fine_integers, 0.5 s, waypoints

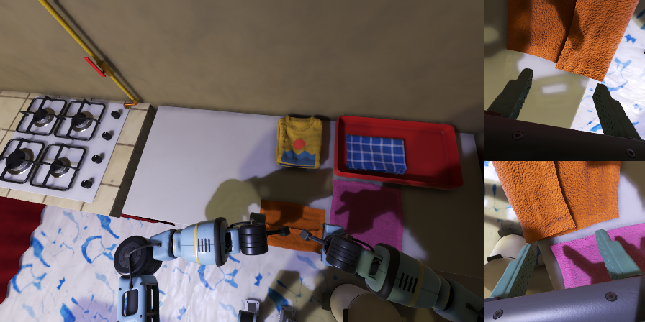R 499 -129 89, 19 0 -98, 98 0 19, 70. L 501 94 89, 20 1 -98, -98 -1 -20, 70. Base. Camera 450 56 898, 33 15 -93, 15 -98 -11
49888,-12883,8868,21226,21116,2042,6997,50080,9425,8851,-21224,21076,-2031,7035,0,0,0

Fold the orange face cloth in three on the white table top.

44640,-12844,6726,17718,17578,7295,6997,44871,9381,6560,-17661,17623,-7256,7035,-5,-1,1
